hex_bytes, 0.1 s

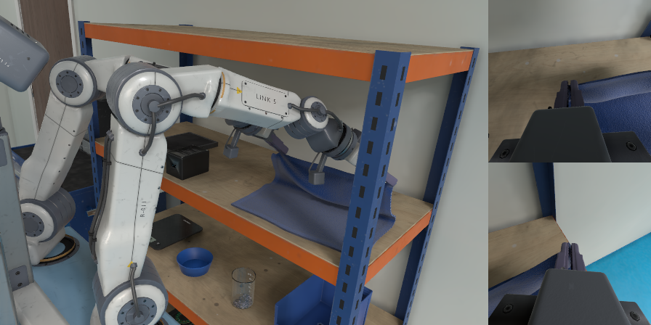R 316 295 723, 81 55 22, 26 0 -97, 4. L 108 294 885, 56 60 58, 72 0 -69, 3. Camera 410, 2 36 93, 100 -5 0

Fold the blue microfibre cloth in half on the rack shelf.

77A8757A87B87C782EEE575980478B7E37D9809FA7
